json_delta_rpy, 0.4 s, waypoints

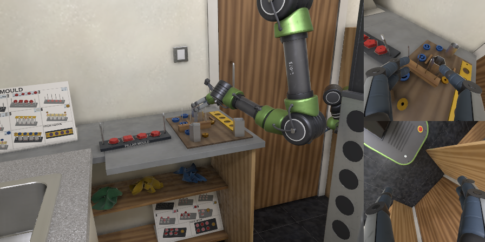R 179 -160 824, 26 16 -95, 72 62 31, 126, tips 0 -75 146, 12 74 147, -12 74 147. L 536 260 1005, 84 22 -50, 32 -94 11, 60, tips 0 39 146, 12 -38 147, -12 -38 147. Base. Camera -605 881 1384, 86 -39 -33, -43 -90 -6

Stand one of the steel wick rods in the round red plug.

{"right": {"position": {"x": 0.3, "y": 0.1, "z": -0.1}, "rotation": {"roll": -0.1, "pitch": 0.0, "yaw": 0.0}, "thumb": {"thumb_x": 0.0, "thumb_y": 0.1, "thumb_z": 0.0}, "index": {"index_x": 0.0, "index_y": -0.1, "index_z": 0.0}, "middle": {"middle_x": 0.0, "middle_y": -0.1, "middle_z": 0.0}}, "left": {"position": {"x": 14.0, "y": -53.9, "z": -39.2}, "rotation": {"roll": 12.5, "pitch": -9.1, "yaw": -13.8}, "grip": 0.48, "thumb": {"thumb_x": 0.0, "thumb_y": 0.2, "thumb_z": 0.0}, "index": {"index_x": 0.0, "index_y": -0.1, "index_z": 0.0}, "middle": {"middle_x": 0.0, "middle_y": -0.3, "middle_z": 0.0}}}
